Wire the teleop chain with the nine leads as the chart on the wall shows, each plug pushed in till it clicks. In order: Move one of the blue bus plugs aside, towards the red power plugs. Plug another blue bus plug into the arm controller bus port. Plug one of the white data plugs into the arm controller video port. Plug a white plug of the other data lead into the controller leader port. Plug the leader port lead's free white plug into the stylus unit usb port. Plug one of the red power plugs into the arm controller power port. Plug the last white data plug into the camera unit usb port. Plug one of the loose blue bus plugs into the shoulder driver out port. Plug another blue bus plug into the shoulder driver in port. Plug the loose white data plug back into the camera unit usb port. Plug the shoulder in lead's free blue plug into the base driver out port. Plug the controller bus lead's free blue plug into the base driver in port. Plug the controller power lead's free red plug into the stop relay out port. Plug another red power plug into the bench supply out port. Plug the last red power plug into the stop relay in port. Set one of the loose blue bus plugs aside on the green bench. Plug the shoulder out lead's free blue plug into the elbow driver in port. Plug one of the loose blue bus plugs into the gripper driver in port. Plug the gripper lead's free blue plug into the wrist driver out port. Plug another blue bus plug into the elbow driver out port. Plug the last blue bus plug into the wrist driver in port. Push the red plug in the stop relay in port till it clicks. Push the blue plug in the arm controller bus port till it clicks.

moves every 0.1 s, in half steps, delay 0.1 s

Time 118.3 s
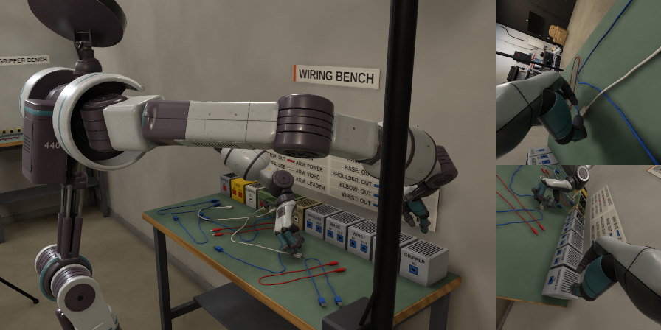C516 R619634564536592515463500593014t521534653i523583655m508554593e525544477 L540679614551583477538502593014t524466633i526418635m509445593e437575687

L500516500t500499500i500501500m499500500
L501514502t500501500i500501500
L500514500t500498499i500503499m500500499
L500512500t500498500i500500501m500500501
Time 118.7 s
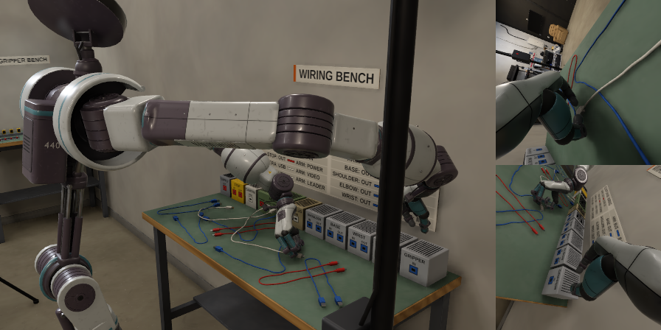C516 R619634564536592515463500593014t521534653i523583655m508554593e525544477 L540683614551583478537502593011t524465633i526420635m508446592e437578686

L500506500i500501500m501500500
Li500499501m500500501
L500502500
Li500499500
hold
